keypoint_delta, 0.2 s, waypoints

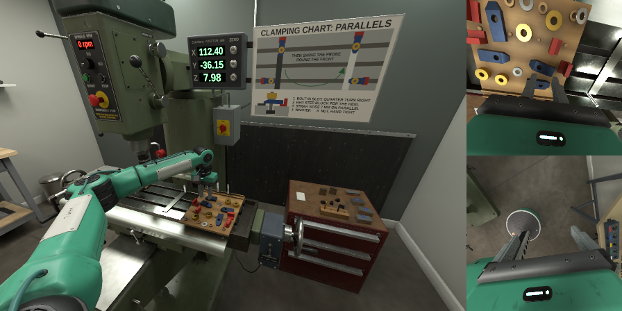R 538 173 -30, 0 100 0, 85 0 -53, 110. L -130 497 656, -1 100 0, -95 -1 31, 32. Base. Head 32 24. Camera 553, 0 41 91, 100 0 0

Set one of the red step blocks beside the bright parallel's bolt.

R500500500500499500500500500 L549502462494500499504500500 B500500500
